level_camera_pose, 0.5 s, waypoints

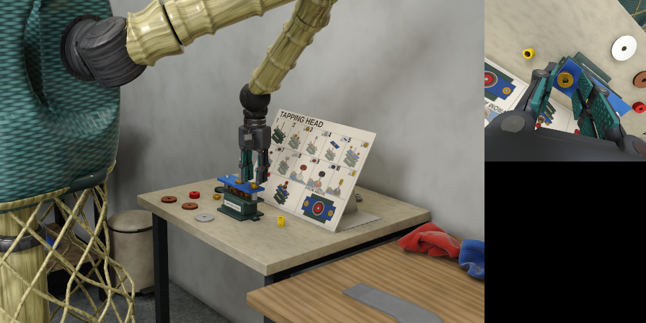R 39 575 1835, 0 100 -1, -85 1 53, 34. Base. Camera 708, 0 28 96, 100 -1 0
R510644709500600499415501553034 B500500500

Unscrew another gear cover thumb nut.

R510648709501600500415501552034
